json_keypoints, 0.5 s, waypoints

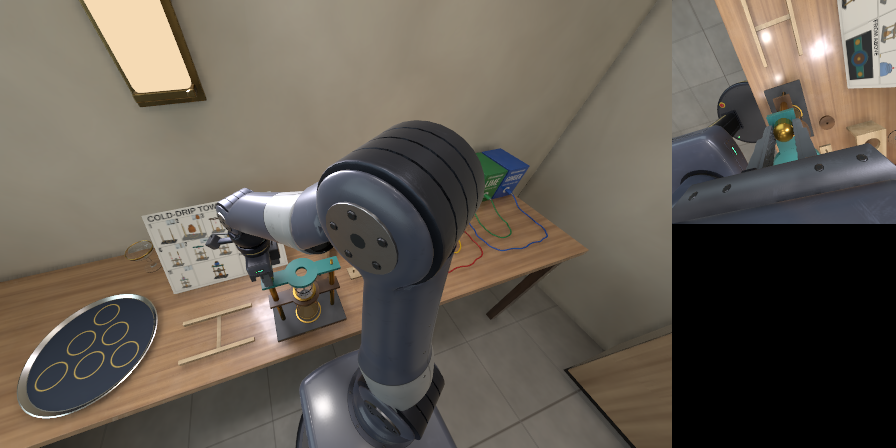R 373 194 284, 0 0 -100, 100 -1 0, 27. Base. Camera 17 129 803, 66 -22 -72, -31 -95 0
{"arm": {"points": [372.8, 194.2, 403.6, 349.5, 194.4, 283.5, 396.4, 194.0, 283.6]}, "base": [0.0, 0.0, 0.000]}

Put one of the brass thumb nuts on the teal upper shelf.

{"arm": {"points": [371.7, 193.9, 402.0, 347.7, 213.1, 282.0, 395.9, 174.3, 282.0]}, "base": [-0.1, 0.0, 0.000]}
